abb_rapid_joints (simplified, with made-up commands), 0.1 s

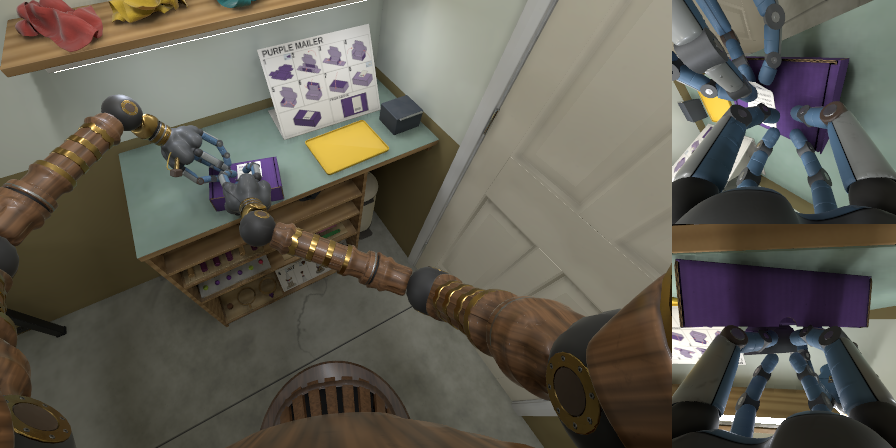R joints 12 28 -75 98 -28 -62 14, 734 196 962, 89 26 -37, 5 76 65, 32, tips 0 -26 179, 26 0 179, 0 25 179, -26 0 179. L joints 51 67 -85 73 99 -73 -23, 790 260 954, 6 -57 -82, -76 51 -41, 30, tips 0 27 180, 22 0 179, 0 -22 179, -27 -1 181. Torso joints 414. Base. Head -7 57. Camera 106 -6 1645, 53 -7 -84, -13 -99 0
T_ROB_R: MoveAbsJ [12.5,28.4,-74.8,98.0,-27.6,-62.1,14.3], v10, fine, tool0;
T_ROB_R: g_MoveTo 31.6;
T_ROB_R: Set_thumb [0.0,-25.8,179.1];
T_ROB_R: Set_index [25.9,-0.3,179.0];
T_ROB_R: Set_middle [0.1,25.5,179.0];
T_ROB_R: Set_ring [-25.6,-0.1,178.8];
T_ROB_L: MoveAbsJ [51.0,66.9,-84.9,73.4,98.5,-72.9,-23.3], v10, fine, tool0;
T_ROB_L: g_MoveTo 29.7;
T_ROB_L: Set_thumb [0.0,27.3,180.5];
T_ROB_L: Set_index [21.6,0.0,178.6];
T_ROB_L: Set_middle [0.3,-22.1,178.6];
T_ROB_L: Set_ring [-27.2,-0.7,180.8];
Set_torso [414.0];
Set_base [0.0,0.0,0.0];
Set_head [-7.3,57.2];

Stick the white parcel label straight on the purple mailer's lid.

T_ROB_R: MoveAbsJ [12.6,28.3,-74.8,98.1,-27.7,-62.1,14.2], v10, fine, tool0;
T_ROB_R: g_MoveTo 31.8;
T_ROB_R: Set_thumb [0.0,-25.7,179.4];
T_ROB_R: Set_index [26.7,0.3,178.9];
T_ROB_R: Set_middle [0.1,25.6,178.9];
T_ROB_R: Set_ring [-25.7,-0.1,178.7];
T_ROB_L: MoveAbsJ [50.8,67.3,-84.4,73.6,98.6,-73.4,-22.7], v40, fine, tool0;
T_ROB_L: g_MoveTo 37.1;
T_ROB_L: Set_thumb [0.0,34.3,183.5];
T_ROB_L: Set_index [21.8,-0.1,178.7];
T_ROB_L: Set_middle [0.3,-22.2,178.6];
T_ROB_L: Set_ring [-33.6,-1.4,183.5];
